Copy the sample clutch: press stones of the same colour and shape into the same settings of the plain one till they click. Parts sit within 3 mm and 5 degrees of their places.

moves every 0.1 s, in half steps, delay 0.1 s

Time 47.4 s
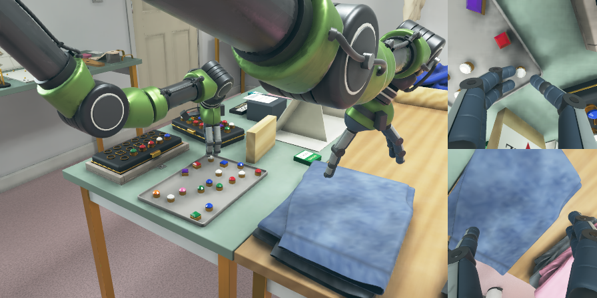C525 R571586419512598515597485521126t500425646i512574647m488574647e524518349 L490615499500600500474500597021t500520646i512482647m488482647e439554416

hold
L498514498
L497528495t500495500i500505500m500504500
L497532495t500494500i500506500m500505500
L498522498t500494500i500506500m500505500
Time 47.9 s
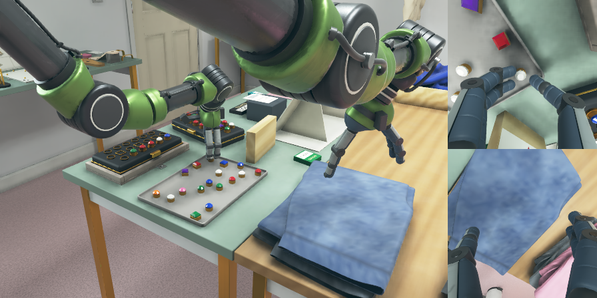C525 R571586419512598515597485520126t500425646i512574647m488574647e524518349 L490619499500600500474500597014t500517646i512485647m488484647e439555416

L498510498t500494500i500506500m500505500
Lt500494500i500506500m500505500
Lt500497498i500503498m500502499
L498498498t500493496i500507496m500506497
L498482498t500488494i500510495m500509496
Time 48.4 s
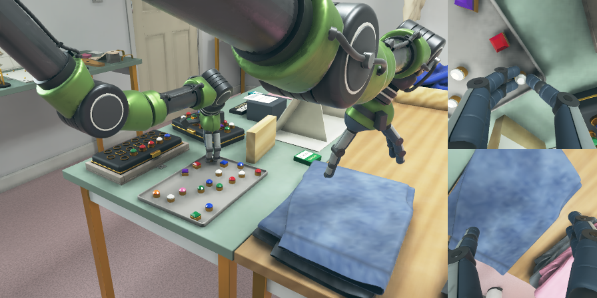C525 R571586419512598515597485520126t500425646i512574647m488574647e524518349 L490620499500600500474500597008t500513646i512488647m488487647e439554416

L496460497t500487494m500509496
L483432492t500492497i500507498m500506498
L464416486
L429422477i500507497
L398440469t500491497i500508497m500508497
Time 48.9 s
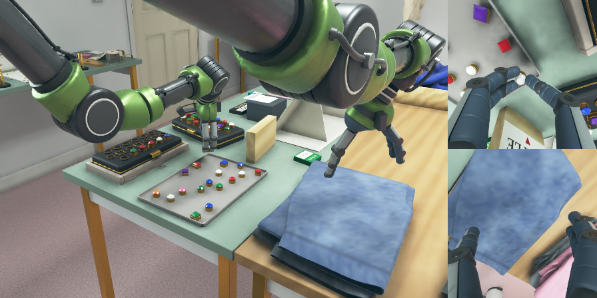C525 R571586419512598515597485521126t500425646i512574647m488574647e524518349 L485608498501600500474500597007t500512645i512489647m488487646e435557413

L375466464t500490496i500509496
L363482459t500489495i500510496m500509496
L362492459
L362498459
L362498459m500509496
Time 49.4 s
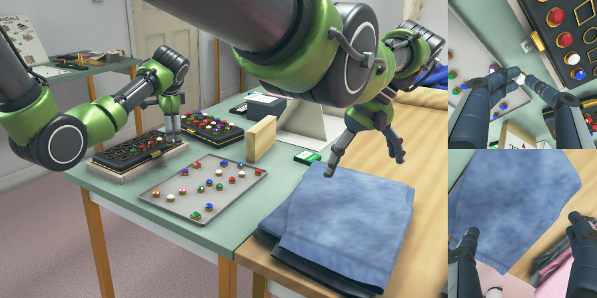C525 R571586419512598515597485521126t500425646i512574647m488574647e524518349 L458604490501600500474500597006t500512645i512489647m488488646e419566400

L363500459t500491497i500508497m500508497
L377500462t500493497i500507497m500506497
L395504466m500507497
L425510476t500493497m500506498
L452516484
